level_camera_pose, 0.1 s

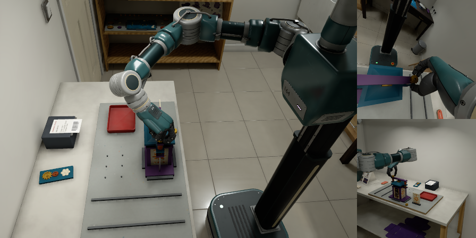R -18 680 583, 0 100 1, 93 1 -37, 25, tips 14 27 124, 24 66 125, 7 67 125, -10 43 56, -22 42 51. Base. Camera 916, 4 71 70, 100 -6 0
R496670396500600501593501463025t500500500i500500500m500500500r500500500l500500500 B500500500

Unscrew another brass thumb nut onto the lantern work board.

R496670396500600500562500422024t500501500r500499501l500500501
